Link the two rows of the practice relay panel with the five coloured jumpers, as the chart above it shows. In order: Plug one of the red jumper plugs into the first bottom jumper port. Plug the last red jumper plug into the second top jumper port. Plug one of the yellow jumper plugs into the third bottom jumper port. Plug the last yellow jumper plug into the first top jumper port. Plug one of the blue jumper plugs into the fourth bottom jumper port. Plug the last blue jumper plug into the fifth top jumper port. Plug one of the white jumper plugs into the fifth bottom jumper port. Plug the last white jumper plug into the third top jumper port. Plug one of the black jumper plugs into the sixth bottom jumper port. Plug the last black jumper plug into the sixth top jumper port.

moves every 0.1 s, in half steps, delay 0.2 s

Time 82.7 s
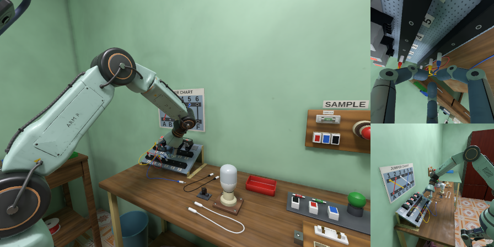C511 R475570455453575546456526414018t500483633i515508633m485509632e451480375

R510486495516468477500
R512490492518460471500
R512494490521452468500
R509498487523448466500
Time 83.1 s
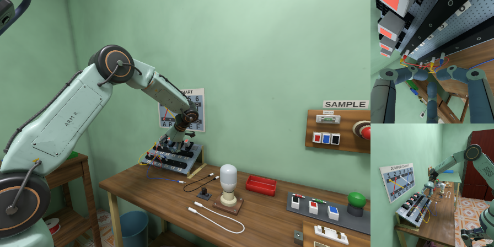C511 R477568454455577545480540411018t500483633i515508633m485509632e450478373

R508500485522446464500
R508502485522446464500
R508504485521444465500
R506506487520444467500
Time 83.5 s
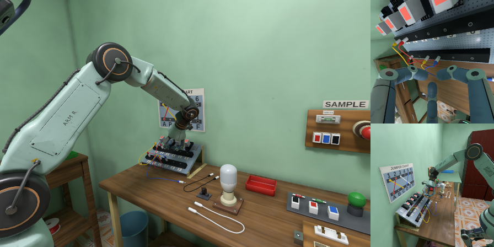C511 R479568451459581541528554421018t500483633i515508633m485509632e449477372

R505506486520444467500
R505506486518444468500
R505508486518442468500
R504510487517442469500
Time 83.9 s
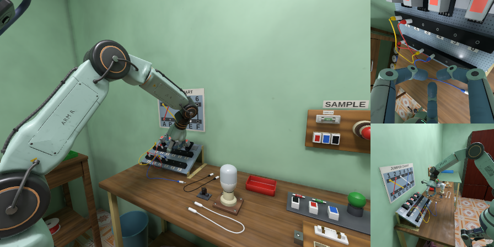C511 R481569447464586536574550455018t500483633i515508633m485509632e448476371

R504510487517440469500
R504510487516440471500
R504508487514440472500
R504510487513438471500
